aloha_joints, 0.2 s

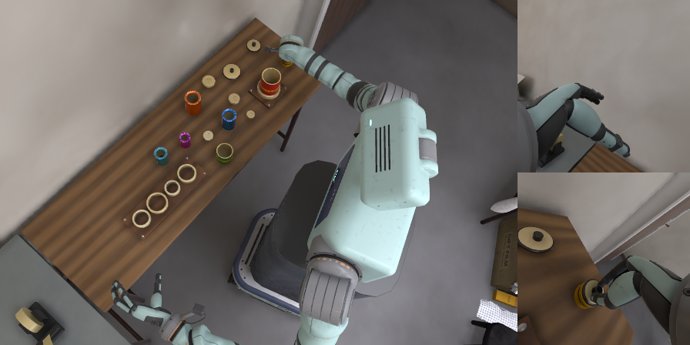R joints 4 32 11 75 21 -90 104, 352 -590 57, 0 0 -100, 6 -100 0, 5, tips 13 25 104, 13 50 105, 5 37 62. L joints -17 31 24 126 81 -34 41, 401 368 381, 67 -68 -28, -73 -57 -37, 81, tips 13 10 103, 18 -89 104, 3 -89 105. Torso joints 387. Base. Camera 202 380 1448, 4 -33 -94, -91 -40 10
[-0.296, 0.542, 0.424, 2.197, 1.421, -0.595, 0.723, 1.00, 0.013, 0.010, 0.103, 0.018, -0.089, 0.104, 0.003, -0.089, 0.105, 0.077, 0.559, 0.188, 1.314, 0.372, -1.574, 1.811, 0.07, 0.013, 0.025, 0.104, 0.013, 0.050, 0.105, 0.005, 0.037, 0.062, 0.387, 0.000, 0.000, 0.000]

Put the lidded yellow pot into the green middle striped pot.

[-0.297, 0.542, 0.424, 2.197, 1.422, -0.594, 0.722, 1.00, 0.013, 0.010, 0.103, 0.018, -0.089, 0.104, 0.003, -0.089, 0.105, 0.064, 0.558, 0.252, 1.445, 0.444, -1.712, 1.771, 0.00, 0.014, 0.036, 0.101, 0.014, 0.043, 0.103, 0.005, 0.037, 0.059, 0.387, 0.000, 0.000, 0.000]
